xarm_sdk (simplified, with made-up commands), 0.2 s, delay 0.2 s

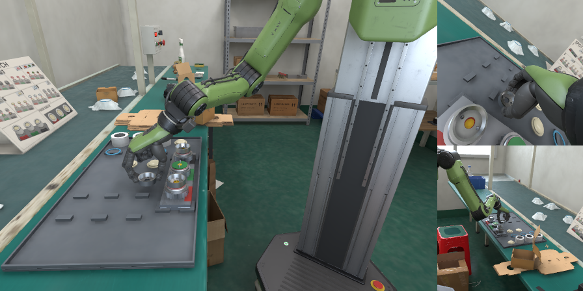R 465 -418 806, 4 -3 -100, 67 -74 4, 38, tips 15 20 124, 23 73 125, 7 73 125, -10 42 56. Base. Camera 820 34 1150, -75 -50 -43, -56 83 1
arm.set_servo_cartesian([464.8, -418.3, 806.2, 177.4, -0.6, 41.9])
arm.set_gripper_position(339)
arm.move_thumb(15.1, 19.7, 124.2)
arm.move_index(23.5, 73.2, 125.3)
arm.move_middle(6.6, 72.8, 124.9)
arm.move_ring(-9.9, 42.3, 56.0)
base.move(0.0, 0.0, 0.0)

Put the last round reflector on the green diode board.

arm.set_servo_cartesian([463.6, -419.4, 806.0, 177.4, -0.6, 41.9])
arm.set_gripper_position(207)
arm.move_thumb(16.2, 28.9, 123.1)
arm.move_index(23.0, 69.4, 124.7)
arm.move_middle(6.6, 69.0, 123.9)
arm.move_ring(-9.8, 42.3, 55.9)
base.move(-0.1, 0.0, 0.8)
